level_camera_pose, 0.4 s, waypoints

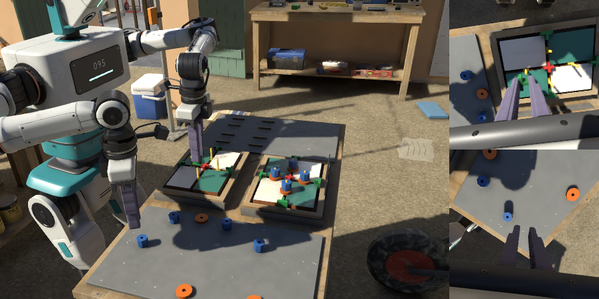R -221 533 670, 0 100 0, 19 0 -98, 18. L -99 539 951, -1 100 1, 30 -1 95, 18. Camera 659, -2 48 88, 100 4 0
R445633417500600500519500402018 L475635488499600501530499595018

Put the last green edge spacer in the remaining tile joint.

R445633418500600500519500402018 L470646477499600500531500595000
